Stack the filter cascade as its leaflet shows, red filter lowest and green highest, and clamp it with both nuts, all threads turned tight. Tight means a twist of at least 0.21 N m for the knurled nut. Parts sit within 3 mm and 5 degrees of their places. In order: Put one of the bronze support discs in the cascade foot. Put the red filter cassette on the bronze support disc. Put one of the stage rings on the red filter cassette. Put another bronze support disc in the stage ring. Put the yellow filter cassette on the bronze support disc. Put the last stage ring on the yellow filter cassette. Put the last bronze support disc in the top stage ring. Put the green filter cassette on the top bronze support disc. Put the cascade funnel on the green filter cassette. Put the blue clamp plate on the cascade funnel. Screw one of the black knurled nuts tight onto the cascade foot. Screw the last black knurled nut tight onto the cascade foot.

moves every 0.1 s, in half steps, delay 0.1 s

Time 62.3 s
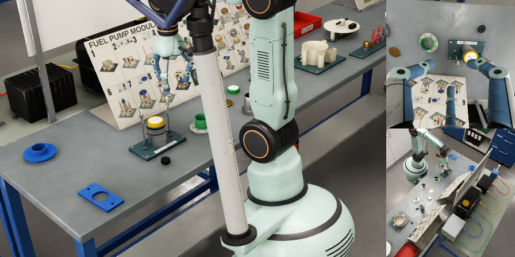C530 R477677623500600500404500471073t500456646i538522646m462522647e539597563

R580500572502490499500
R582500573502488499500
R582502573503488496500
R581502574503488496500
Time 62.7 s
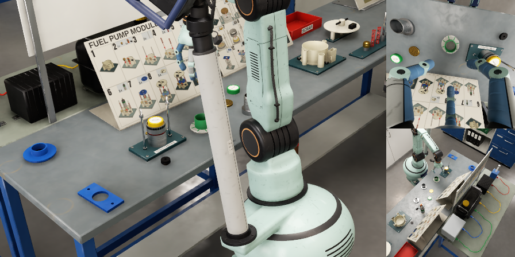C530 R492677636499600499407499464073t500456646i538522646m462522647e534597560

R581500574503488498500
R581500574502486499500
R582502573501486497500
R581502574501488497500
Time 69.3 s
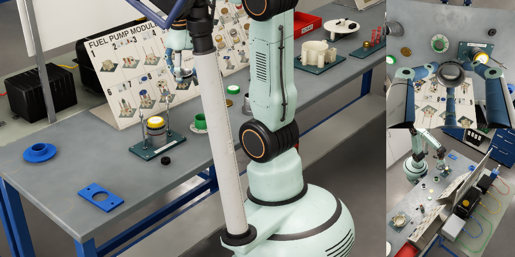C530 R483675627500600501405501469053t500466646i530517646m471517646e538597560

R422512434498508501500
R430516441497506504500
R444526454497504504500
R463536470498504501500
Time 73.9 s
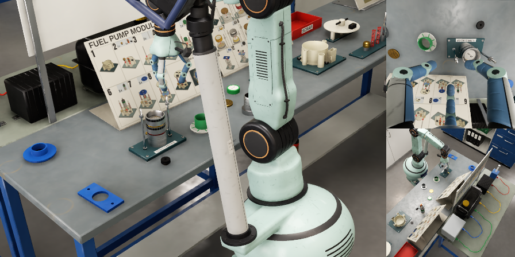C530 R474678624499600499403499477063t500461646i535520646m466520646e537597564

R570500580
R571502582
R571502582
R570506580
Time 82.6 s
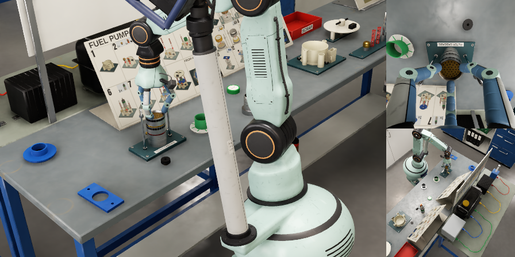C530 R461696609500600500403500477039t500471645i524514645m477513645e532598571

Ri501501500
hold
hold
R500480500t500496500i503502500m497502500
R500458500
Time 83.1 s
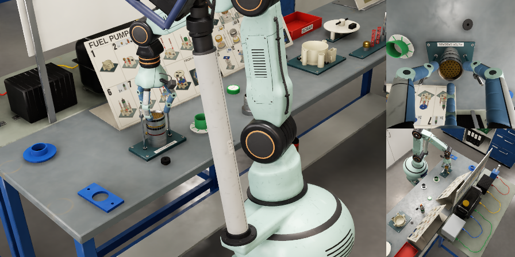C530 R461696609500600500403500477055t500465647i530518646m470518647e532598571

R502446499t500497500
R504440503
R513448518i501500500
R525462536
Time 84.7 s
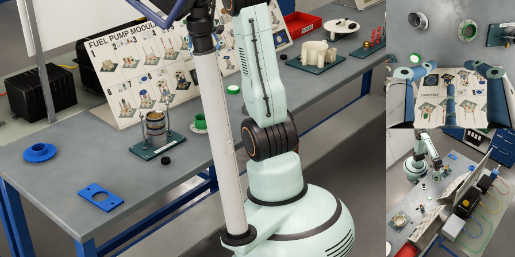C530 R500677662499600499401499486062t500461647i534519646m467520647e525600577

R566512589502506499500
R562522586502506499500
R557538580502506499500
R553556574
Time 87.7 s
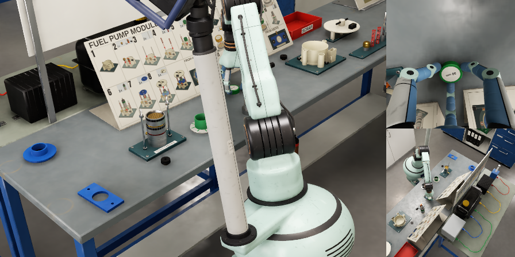C530 R526723693500600500400500494045t500470647i526515646m474515647e526617616

R500490500
R500470500m511494496
R500446500
R500426500t500508497
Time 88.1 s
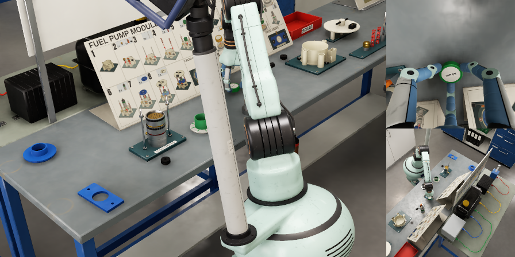C530 R526721693500600500400500494042t500472646i525514646m475515646e526616615

R497410495
R492402491500498500500
R486400480499496498500
R478404469499496498500
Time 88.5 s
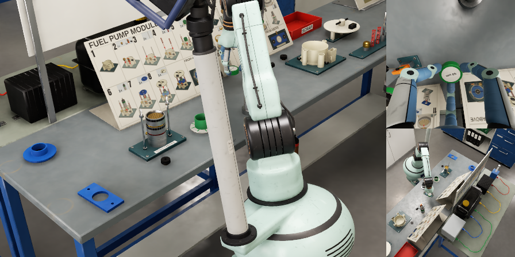C530 R525701692500600500400500493042t500472646i525514646m475515646e526611608

R467416457498496501500
R456430442498496501500
R449446430498496501500
R442464422498494501500
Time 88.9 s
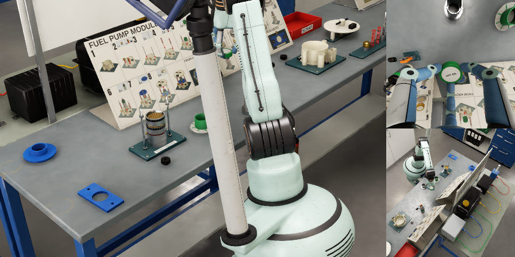C530 R518682683500600500400500491042t500472646i525514646m475515646e525606596

R440480419
R437492416500496500500
R436498415500494500500
R436502415498494501500
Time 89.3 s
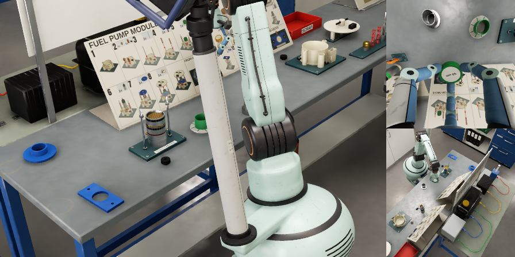C530 R504676665500600501401501487042t500472646i525514646m475515646e525601580

R435502413497494502500
R437500416
R437500416498496501500
R437502416498494501500i490494496m510493496
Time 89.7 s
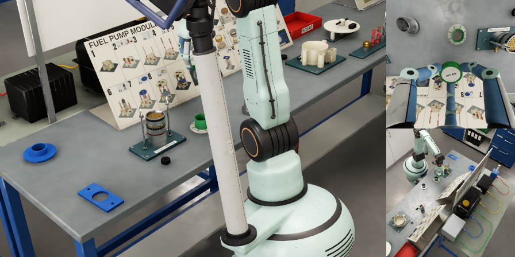C530 R490676646500600500401501483042t500472646i525514646m475515646e529598569

R436502415498494501500
R436504415498496501500
R438506418498496501500
R438512418
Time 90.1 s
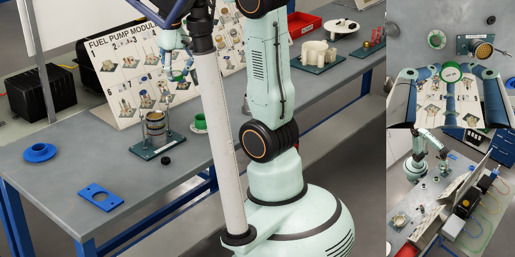C530 R476676628501600501402501479042t500471646i525514646m475515646e535597565

R443518427497498502500
R451524438
R467534457498498501500
R482546480
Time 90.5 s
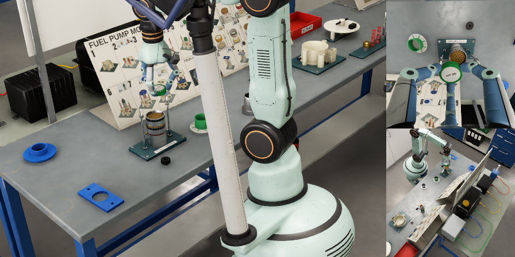C530 R463680612501600501403501478042t500471646i525514646m475515646e537598568

R492550493
R497544499
R500530500
R500512500
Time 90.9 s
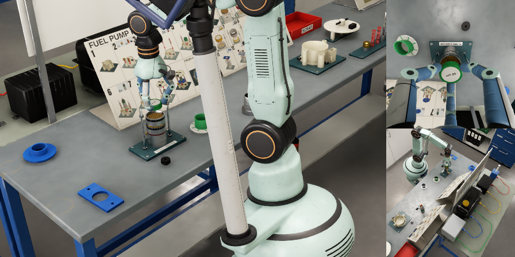C530 R461689609501600500403501477042t500471646i525514646m475515646e534598570

hold
R500500500
hold
R500506500
R500514500499498503500
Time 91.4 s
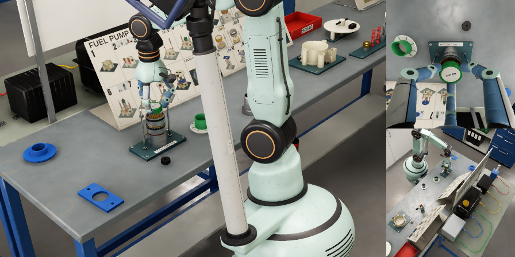C530 R461691609501600500403501477042t500471646i525514646m475515646e534598570

R500520500
R500518500
R500512500
R500506500
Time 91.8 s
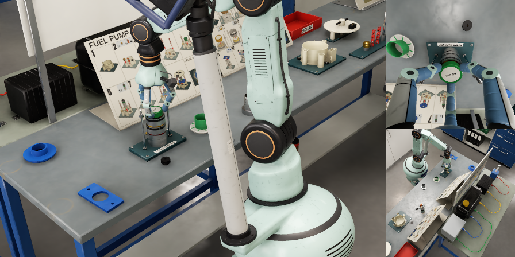C530 R461695609499600500403499476042t500471646i525514646m475515646e533598570

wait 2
Rt500506498i493495497m508495497
Rt500502499i497498499m503498499
Rt500499500i501501500m499501500
Rt500497500i503502500m497502500
Rt500495500i504503500m496502500
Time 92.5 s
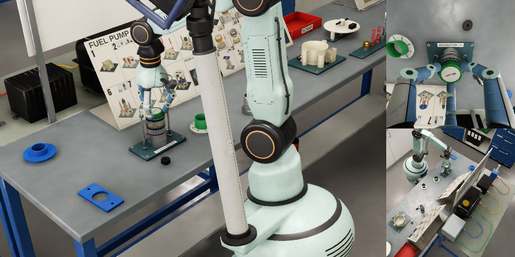C530 R461696609499600500403499476045t500470646i527515646m474515646e532598570

Rt500494500i505503500m495503500
hold
hold
hold
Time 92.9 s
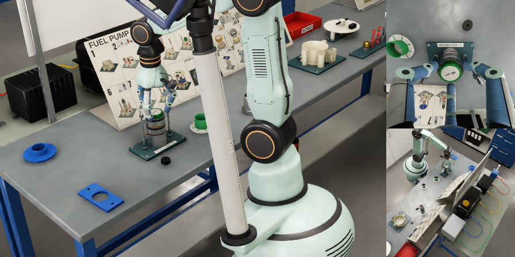C530 R461695609499600500403499476057t500464646i532518646m468518646e533598570

hold
R500496500
R500480500
R500460500
R503446501
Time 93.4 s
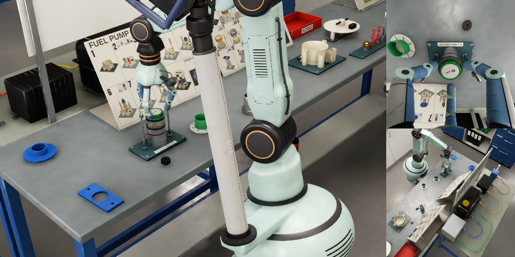C530 R461692609499600500403499476058t500463646i532518646m468519646e533598570

R505442502
R519450513
R537464525
R561474539
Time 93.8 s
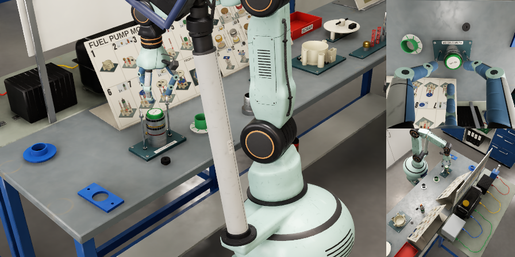C530 R464681611499600500403499476058t500463646i532518646m468519646e537598567

R578482548
R586488555
R590494557
R592498558
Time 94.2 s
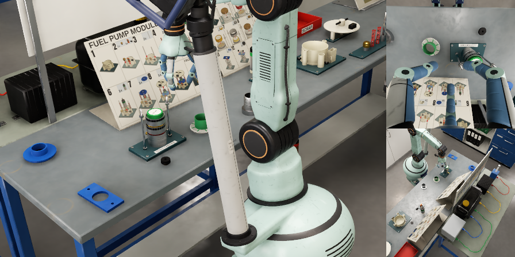C530 R481677622498600499403498476058t500463646i532518646m468519646e541597560

R592500558
R593502560
R591502559
R592504561
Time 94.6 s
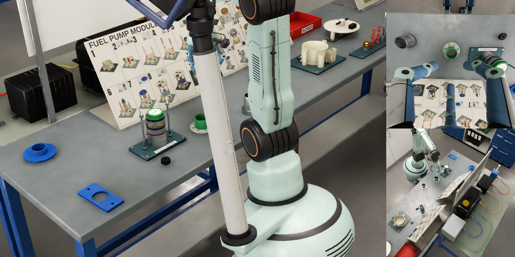C530 R499677632498600499403498476058t500463646i532518646m468519646e535598554

R591508559503500496500
R588520558
R587532557
R577550551
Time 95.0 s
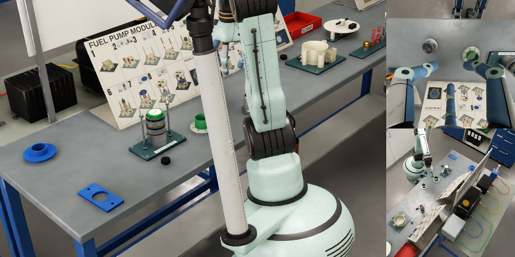C530 R521680647498600499403498476058t500463646i532518646m468519646e528598560

R563566543
R543574528
R528572517
R514558508
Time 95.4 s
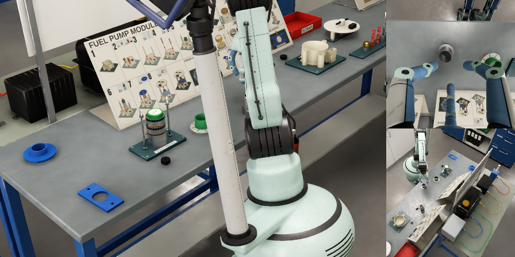C530 R534694654499600499403499476058t500463646i532518646m468519646e526599572

R505542504
R501524502
R500508500
hold
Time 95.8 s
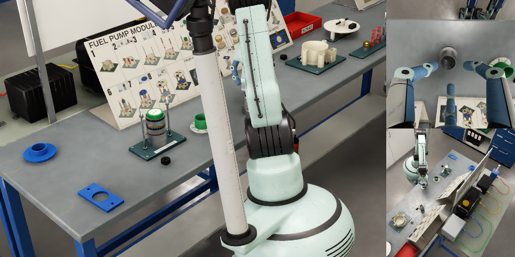C530 R535701655499600500403499476058t500463646i532518646m468519646e527600577

hold
R507516501
R515534498
R513546499
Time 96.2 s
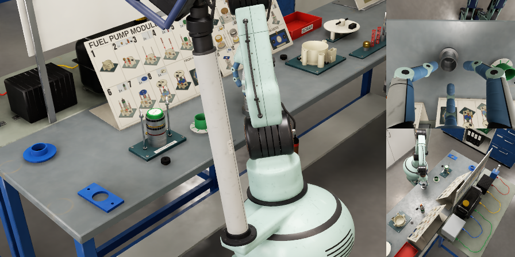C530 R536704655499600500403499476058t500463646i532518646m468519646e527600577

R506550499
R502542499
R500530500
R500516500
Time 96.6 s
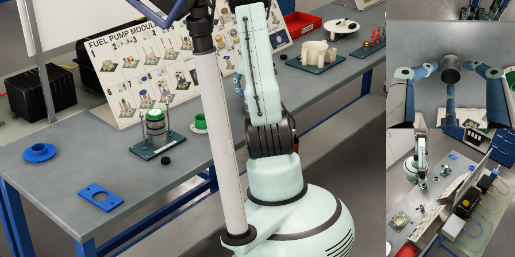C530 R537713655499600500403499476058t500463646i532518646m468519646e527601583

hold
hold
Rt500505500i496498500m505497500
Rt500511500i491495500m510494500
Rt500511500i491495500m510494500
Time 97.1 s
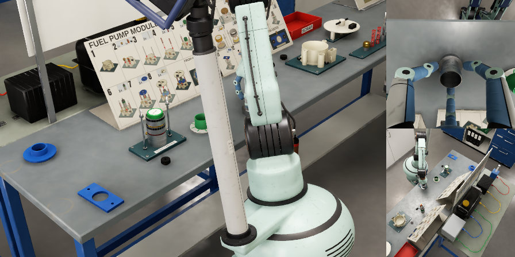C530 R537715655499600500403499476053t500466646i530517646m470517646e527601584

Rt500504500i496498500m503498500
Rt500503499i496498499m504497498
Rt500508497i490494496m511493495
R500498500t500512495i485491494m516491493
R500480500i486492494m515491493
R500458500
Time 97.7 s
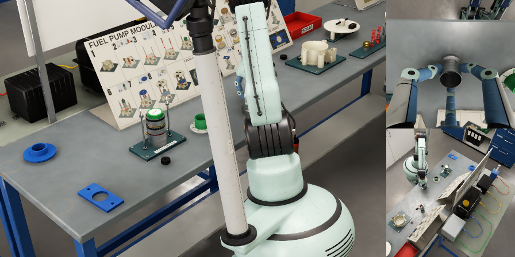C530 R537715655499600500403499476038t500473646i523513646m477514646e527601584

R500436500i487493494
R499418498
R492406498m514491494
R485402497
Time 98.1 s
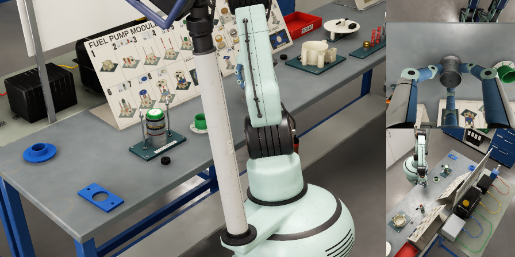C530 R537701655500600500403500476037t500473646i523513646m477514646e527600577

R475400496
R463406491
R445418487
R429432485
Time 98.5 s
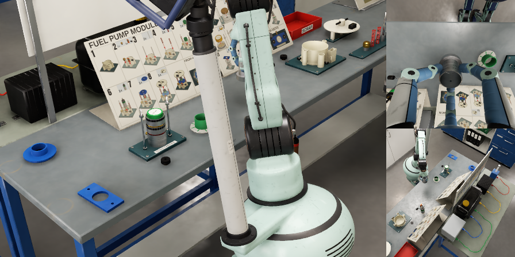C530 R533683654500600500403500476037t500473646i523513646m477514646e526598568

R414450482
R406468480
R402484477
R401494475
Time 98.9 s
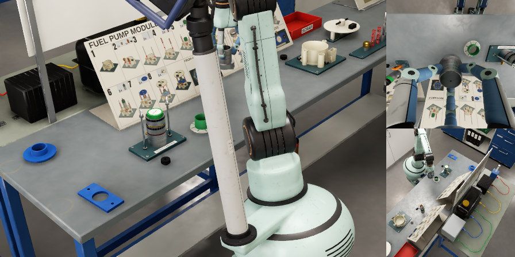C530 R514669650500600500403501476037t500473646i523513646m477514646e528598563

R402498468498502501500
R404500460
R412500449
R419500438m513490494
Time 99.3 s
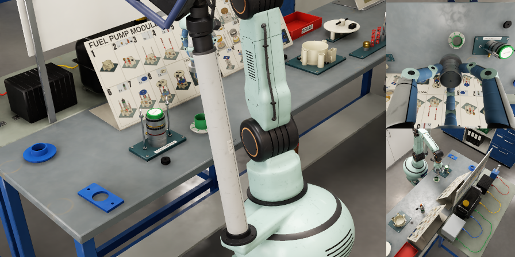C530 R495668644501600500403501477037t500473646i523513646m477514646e531598565

R428502428
R434502423
R436504419
R440508419
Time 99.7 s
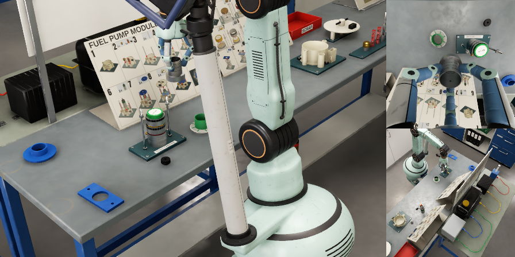C530 R475668628501600501403501477037t500473646i523513645m477513646e536597564

R446514425
R456522438i488492495
R468534456
R482542476
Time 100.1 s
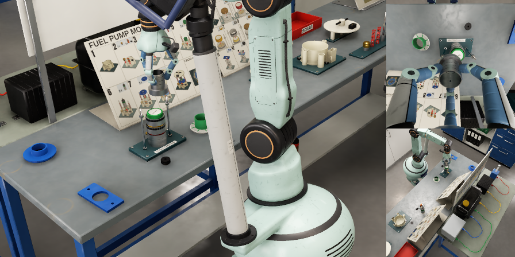C530 R464671612501600501403501477037t500473646i523513645m477513646e538598567

R492542491
R498536497
R500518500
R500504500
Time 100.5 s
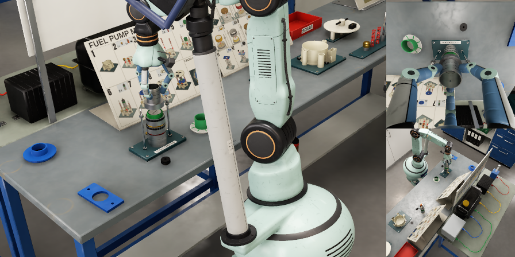C530 R461679609501600500403501477037t500473646i523513646m477513646e537598568

hold
hold
R498508501
R499518503i489491495m514492494
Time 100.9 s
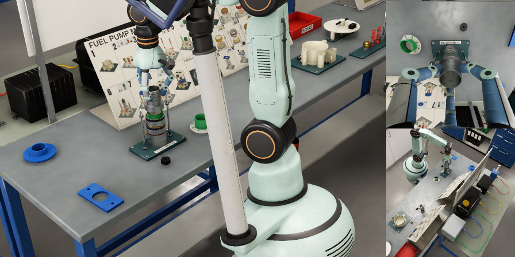C530 R461681609500600500403500477037t500473646i523513646m477513646e536598568

R501518502
R500514500
R499512498
R500512500
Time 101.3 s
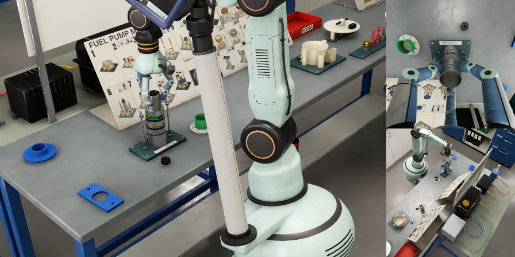C530 R461685609500600500403500477037t500473646i524512646m477514646e535598569

Ri487493494m512490494
R500500500
hold
hold
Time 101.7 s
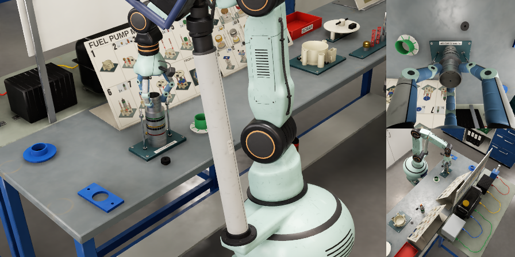C530 R461686609500600500403500477037t500473646i523512645m477513646e535598569

R500502500t500509497i491494496m510493496
Rt500503499i497498499m503498499
Rt500499500i501501500m499501500
Rt500497500i503502500m497502500
Rt500495500i504502500m496502500
R500500500t500482500i515509500m485509500
Rt500475500i522513501m477513500
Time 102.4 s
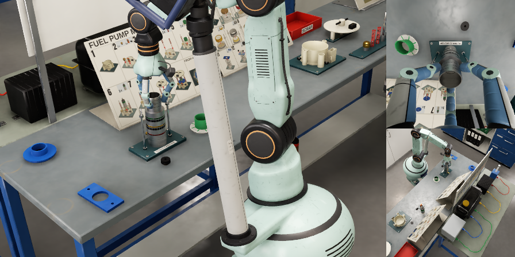C530 R461686609500600500403500477043t500470646i525514646m475514646e535598569

Rm481511500
Ri511507500
hold
hold
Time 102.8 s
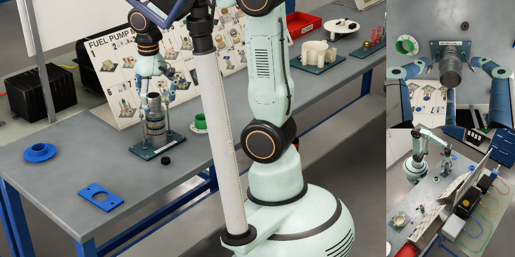C530 R461686609500600500403500477092t500445646i547526647m453527646e535598569

hold
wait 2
R500496500
R500480500
R500464500
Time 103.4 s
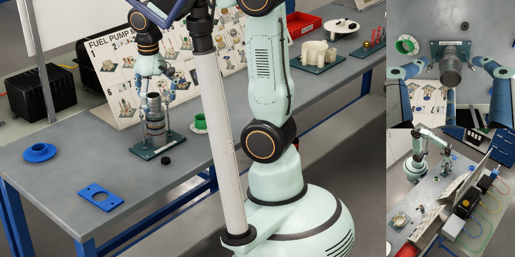C530 R461686609500600500403500477095t500445646i548528646m452528646e535598569

R498454497500502500500
R495454491500508500500
R485462477500518500500
R473474460500528500500
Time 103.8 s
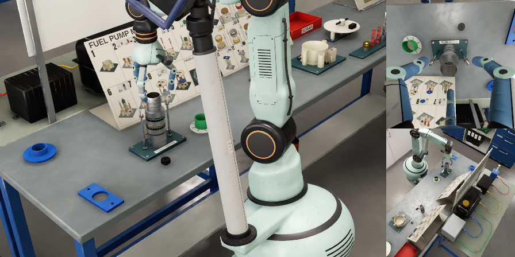C530 R460677608500600500402500480095t500445646i548528646m452528646e537598568

R469484453500532500500
R469490453498534501500
R473492456498536501500
R475496459498536501500
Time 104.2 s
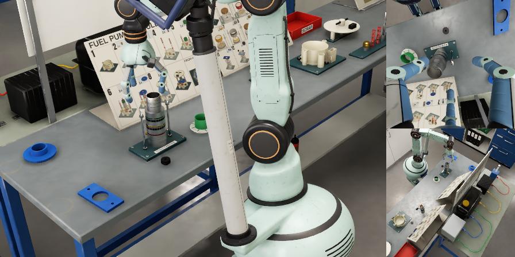C530 R453673597500600500400500506095t500445646i548528646m452528646e537598570

R474498462498536501500
R475498464498536501500
R478498464498536501500
R479498466500536500500
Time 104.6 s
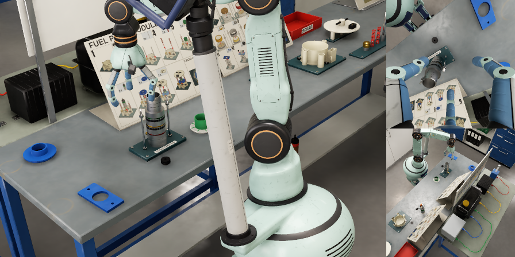C530 R448672589500600500406500533095t500445646i548528646m452528646e534598572

R479500466500536500500
R479500466498534501500
R479500466498536501500
R480500468498536501500
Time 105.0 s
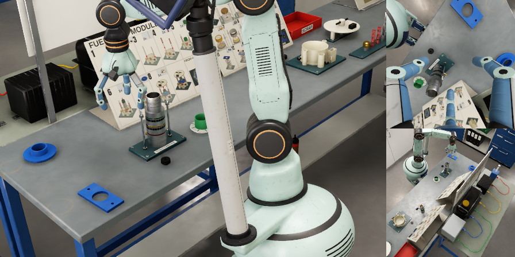C530 R443672581500600501418500558095t500445646i548528646m452528646e530599573

R479502471498534501500
R481502470500534500500
R480504468500536500500
R480506468498536501500
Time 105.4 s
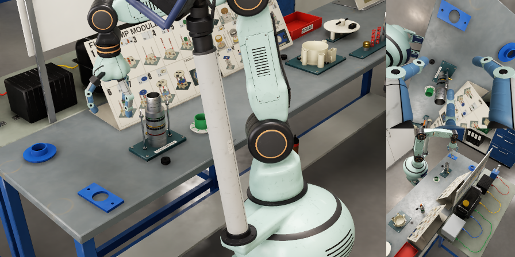C530 R439672575500600501434500575095t500445646i548528646m452528646e526599574

R481508470498534501500
R482510471500536500500
R482512471500536500500
R482516471498536501500
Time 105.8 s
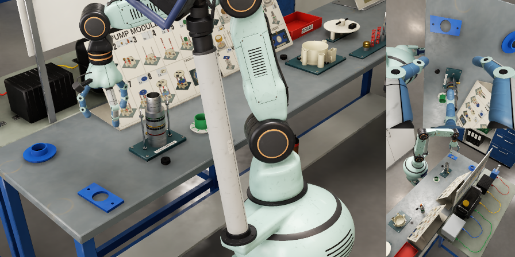C530 R434674567500600501461499592095t500445646i548528646m452528646e522600573

R481518474498534501500
R483520473498534501500
R484524475500536500500
R485526477500536500500
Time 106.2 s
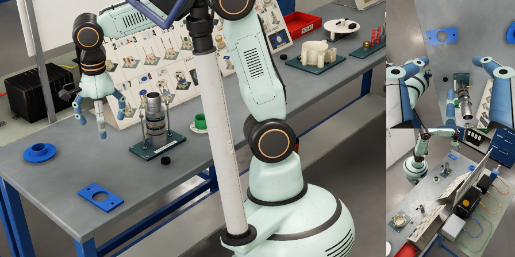C530 R430678561500600500487500599095t500445646i548528646m452528646e517601572

R486530478498536501500
R486532480498534501500
R487534482500534500500
R488536484500536500500
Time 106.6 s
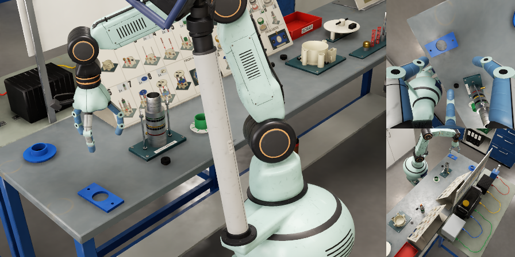C530 R427685557500600500514500599095t500445646i548528646m452528646e512602571

R491542484500536500500
R492546486500536500500
R493548488498536501500
R494550490498534501500
